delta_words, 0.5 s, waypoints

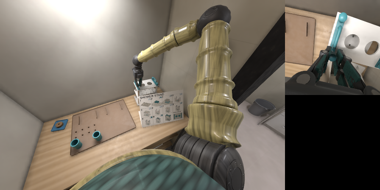R -37 545 731, 0 100 0, 95 0 33, 18. Base. Head -36 43. Camera 828, 0 68 73, 100 0 0

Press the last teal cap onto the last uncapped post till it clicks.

R left 1 down 5 near 3 tipaway 0 close 18 E501500
